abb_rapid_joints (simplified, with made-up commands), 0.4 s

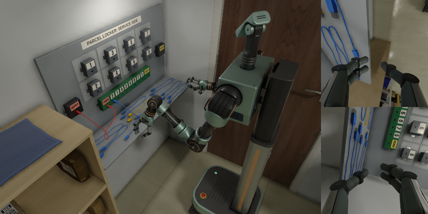R joints -29 11 131 2 -19 -8, 487 -244 940, 99 8 -14, 11 27 96, 26, tips 0 -22 145, 12 21 147, -12 21 147. L joints 14 -3 113 -25 -107 -10, 516 306 883, 29 35 -89, -95 3 -30, 27, tips 0 23 145, 12 -22 147, -12 -21 146. Torso joints 681. Base. Camera -164 1007 1849, 46 -63 -62, -83 -56 -5
T_ROB_R: MoveAbsJ [-29.5,10.7,131.1,2.1,-19.1,-7.9], v10, fine, tool0;
T_ROB_R: g_MoveTo 26.3;
T_ROB_R: Set_thumb [0.0,-22.3,145.2];
T_ROB_R: Set_index [11.5,21.1,146.6];
T_ROB_R: Set_middle [-11.5,21.1,146.6];
T_ROB_L: MoveAbsJ [14.1,-3.3,112.9,-24.8,-107.3,-10.1], v10, fine, tool0;
T_ROB_L: g_MoveTo 26.9;
T_ROB_L: Set_thumb [0.0,22.6,145.2];
T_ROB_L: Set_index [11.5,-21.7,146.6];
T_ROB_L: Set_middle [-11.5,-21.0,146.1];
Set_torso [681.0];
Set_base [0.0,0.0,0.0];

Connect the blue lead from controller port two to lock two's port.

T_ROB_R: MoveAbsJ [-29.6,10.9,131.2,2.0,-19.0,-7.6], v10, fine, tool0;
T_ROB_R: g_MoveTo 26.9;
T_ROB_R: Set_thumb [0.0,-22.5,145.3];
T_ROB_R: Set_index [11.5,21.4,146.7];
T_ROB_R: Set_middle [-11.5,21.4,146.7];
T_ROB_L: MoveAbsJ [27.2,-3.6,91.7,-33.7,-110.8,1.8], v300, fine, tool0;
T_ROB_L: g_MoveTo 27.0;
T_ROB_L: Set_thumb [0.0,22.0,145.4];
T_ROB_L: Set_index [11.5,-21.9,146.8];
T_ROB_L: Set_middle [-11.5,-20.4,146.3];
Set_base [-0.1,0.0,0.0];
